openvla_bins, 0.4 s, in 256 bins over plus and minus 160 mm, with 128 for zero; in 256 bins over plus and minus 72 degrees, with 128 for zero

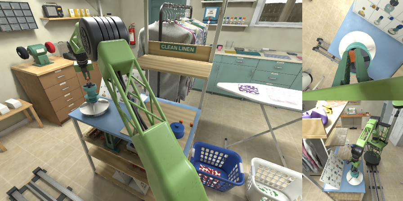R -447 -152 978, -10 64 76, 94 -19 28, 13. Base. Head -17 33. Camera 667, 0 -84 -55

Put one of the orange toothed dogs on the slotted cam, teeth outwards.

129 133 131 128 128 128 0 128 128 128 128 128
